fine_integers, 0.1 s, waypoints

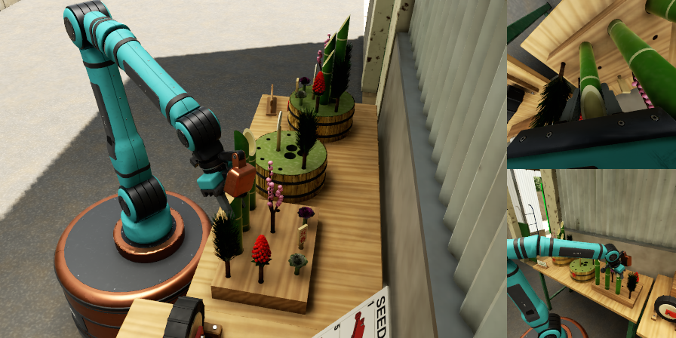R 428 -340 205, 37 -20 -91, 47 88 0, 35. Camera 525 -1152 971, -5 79 -62, 100 6 0
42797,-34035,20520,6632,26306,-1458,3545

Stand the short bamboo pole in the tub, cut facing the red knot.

42806,-34041,24126,6547,26314,-1476,2856
